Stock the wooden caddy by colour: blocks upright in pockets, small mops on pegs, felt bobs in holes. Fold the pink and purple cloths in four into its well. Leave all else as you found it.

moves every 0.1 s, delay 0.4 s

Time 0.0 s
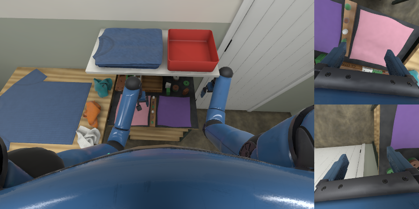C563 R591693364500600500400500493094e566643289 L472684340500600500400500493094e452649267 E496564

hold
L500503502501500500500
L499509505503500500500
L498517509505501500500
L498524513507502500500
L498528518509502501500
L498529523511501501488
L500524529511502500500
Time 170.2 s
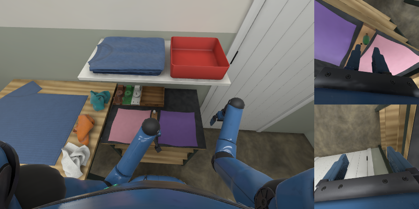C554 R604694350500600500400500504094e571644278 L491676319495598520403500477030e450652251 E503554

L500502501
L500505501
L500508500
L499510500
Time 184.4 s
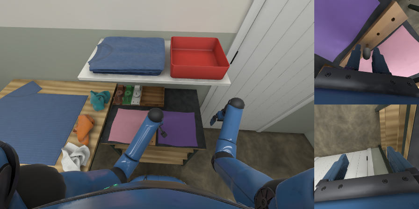C554 R604694350500600500400500504094e571644278 L493686338491598518410500456030e457650263 E503554

hold
L500500500500500500496
hold
L499499500500500500496
hold
L500500500500500500496
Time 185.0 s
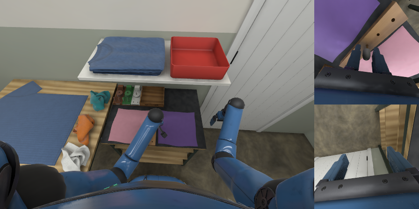C554 R604694350500600500400500504094e571644278 L493686338491598518410500456029e457650263 E503554

hold
L500500500500500500496
hold
L500500500500500500496
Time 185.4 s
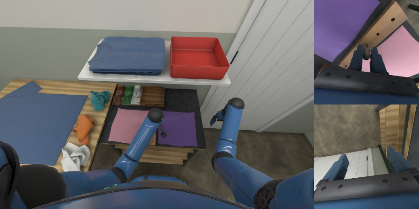C554 R604694350500600500400500504094e571644278 L493686338491598518410500456018e457650263 E503554

L500500500500500500505
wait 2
L500497500
L500494500
L500491500
L500490499
L500489500
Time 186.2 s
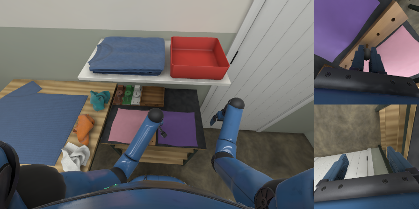C554 R604694350500600500400500504094e571644278 L493686338491598517410500456017e457650263 E503554

L500489500
L500491500
L499493500
L493496501
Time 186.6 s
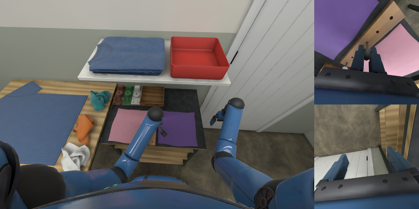C554 R604694350500600500400500504094e571644278 L493682338491598518410500456017e458650264 E503554

L486498502
L477499505500499500500
L472499511500497500500
L473499521501493500500
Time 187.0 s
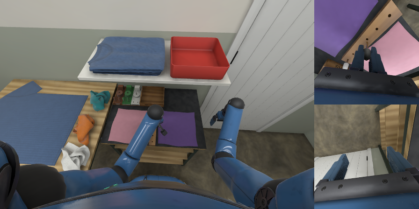C554 R604694350500600500400500504094e571644278 L492679338491598518410500456017e458650264 E503554

L476500530501490501500
L478501534500488501500
L479501535500488500500
L479500535500488500500
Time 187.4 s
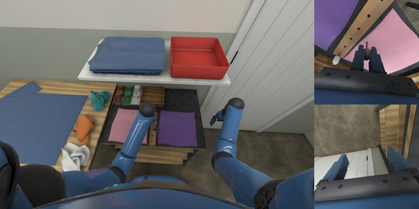C554 R604694350500600500400500504094e571644278 L481678343491598517413501451017e455650265 E503554

L479500535501488500500
L479501535501488500500
L479501535501488500500
L480500535500488500500
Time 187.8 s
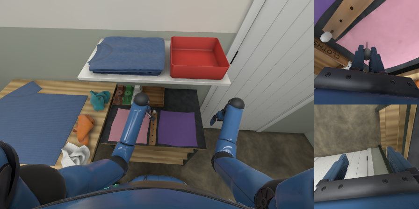C554 R604694350500600500400500504094e571644278 L472679357488598515421500438017e456648274 E503554

L480500535500488500500
L482501533501487500500
L485501532501486501500
L488501529501486501500
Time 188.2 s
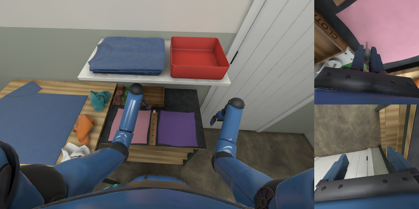C554 R604694350500600500400500504094e571644278 L463680372485598513434500425017e456643287 E503554

L490502525501488500500
L494503519500493500500
L498504514500497500500
L500502508
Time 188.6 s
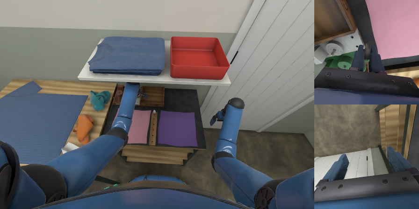C554 R604694350500600500400500504094e571644278 L455680387482598509451500413017e455634301 E503554

hold
hold
hold
L500501499
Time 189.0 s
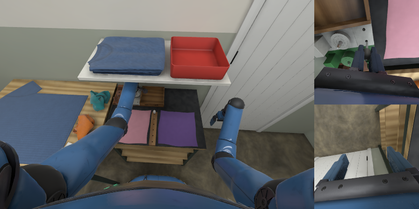C554 R604694350500600500400500504094e571644278 L453682394481598508460499408017e454627310 E503554

L500502499
L500502499
L501502499
L501502500
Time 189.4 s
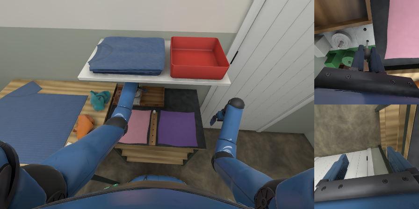C554 R604694350500600500400500504094e571644278 L453682395481598508460500409017e454626311 E503554

L500503500
L500504500
L500504500
L500504500
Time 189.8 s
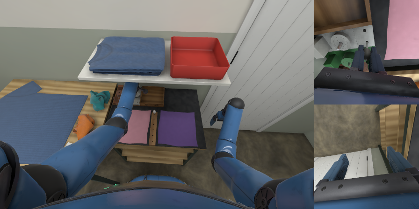C554 R604694350500600500400500504094e571644278 L453683394481598508460500409017e455626310 E503554

L500504499
L500504499
L500503500
hold
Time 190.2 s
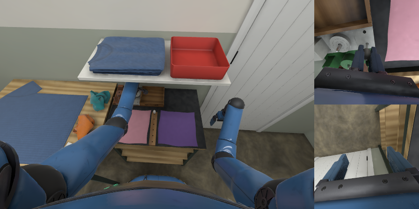C554 R604694350500600500400500504094e571644278 L453685394481598508460500409017e455626310 E503554

L500501500
hold
hold
L500501500500500499514
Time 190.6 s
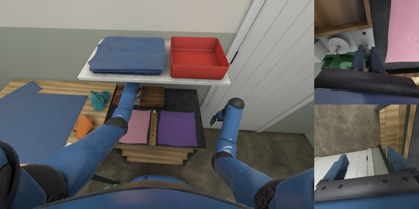C554 R604694350500600500400500504094e571644278 L453686394481598508460500409017e455626310 E503554

L500501500500500499513
hold
hold
hold
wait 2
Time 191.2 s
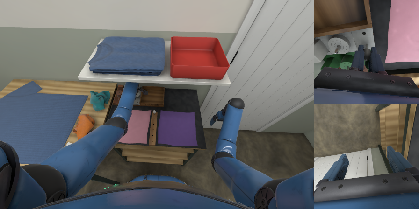C554 R604694350500600500400500504094e571644278 L453686394482598508460500409017e454626310 E503554

hold
hold
L500494500
L500488500
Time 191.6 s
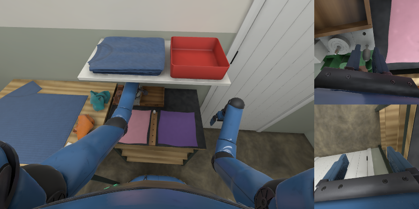C554 R604694350500600500400500504094e571644278 L453687394482598508460500409030e454626310 E503554

L500485500
L500486499
L500486499500500501500
L500487499
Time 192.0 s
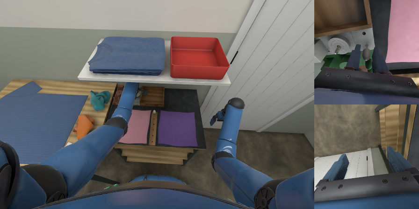C554 R604694350500600500400500504094e571644278 L453686394482598508460500409030e454626310 E503554

L503489494
L507492488
L512495486500505500500
L517497487500510500500
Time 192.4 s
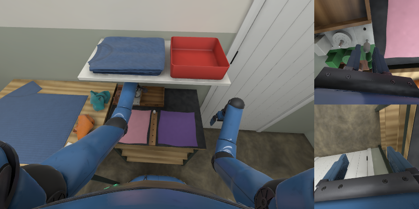C554 R604694350500600500400500504094e571644278 L453680394482598508460500409030e455627310 E503554

L520499488500514500500
L522500489500515500500
L523500488500516500500
L524500487499516500500
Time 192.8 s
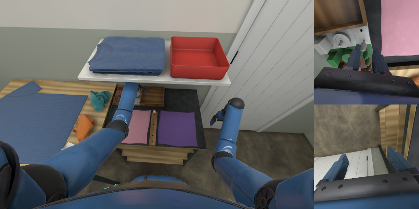C554 R604694350500600500400500504094e571644278 L456676390482598509457500410030e456630307 E503554

L526500486499515499500
L529501484500514499500
L532500480500510500500
L535500477500505500500
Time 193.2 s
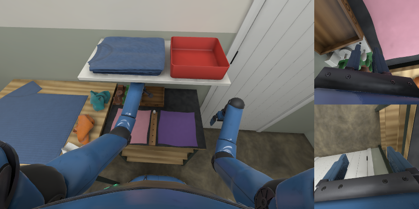C554 R604694350500600500400500504094e571644278 L466676385484598513438500422030e459634301 E503554

L535501477500502500500
L531501479500502500500
L524500484
L517501488
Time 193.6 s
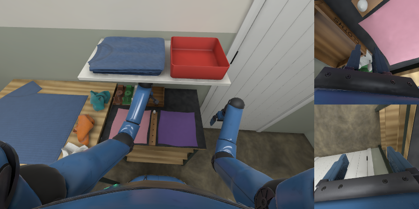C554 R604694350500600500400500504094e571644278 L478676378487598515423500436030e462637295 E503554

L508500494
L502500498500501500500
L500500500
hold
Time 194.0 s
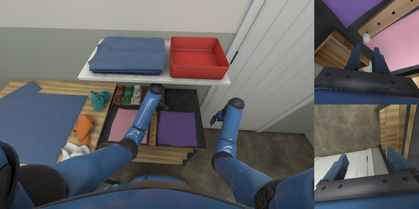C554 R604694350500600500400500504094e571644278 L492676369488598516421500438030e467639290 E503554

hold
hold
L500501500
L500504500
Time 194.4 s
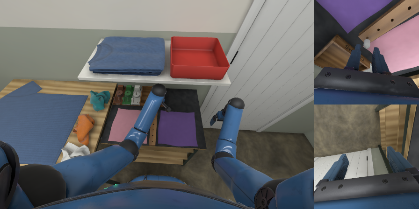C554 R604694350500600500400500504094e571644278 L494676368488598516421500439030e468640289 E503554

L500507500
L500509500
L500511500
L500511500
L500510500
L500510500
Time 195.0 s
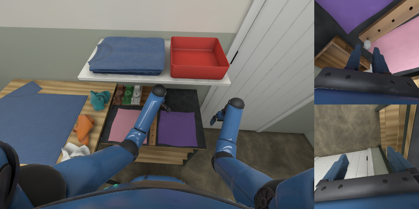C554 R604694350500600500400500504094e571644278 L494678368488598516421500439030e467640289 E503554

L500508500
L500505500
hold
hold
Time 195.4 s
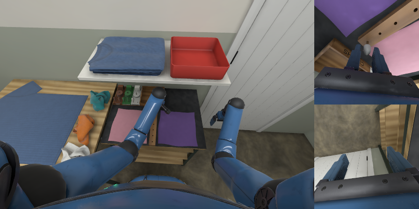C554 R604694350500600500400500504094e571644278 L494683368488598516421500439030e467640288 E503554

hold
hold
L499500500499500500496
hold
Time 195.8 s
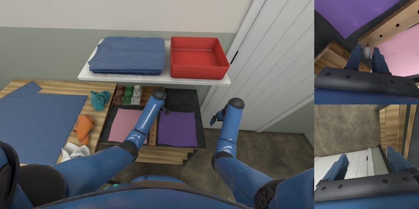C554 R604694350500600500400500504094e571644278 L494685368488598516421500439030e467640288 E503554

L500500500500500500496
L501500500501500500496
hold
L500499499500500500496
hold
L499500500500500500496
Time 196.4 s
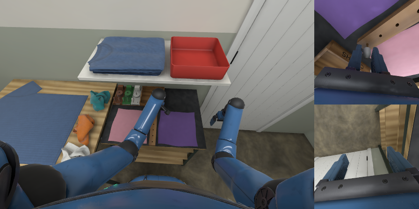C554 R604694350500600500400500504094e571644278 L494686368488598516421500439026e467640288 E503554

hold
L500500500
L500500500500500500496
hold
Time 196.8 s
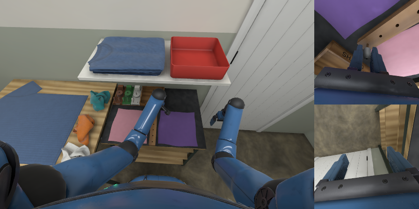C554 R604694350500600500400500504094e571644278 L494685368488598516421500439022e467640288 E503554

L500500500500500500496
L500500500500500500505
hold
hold
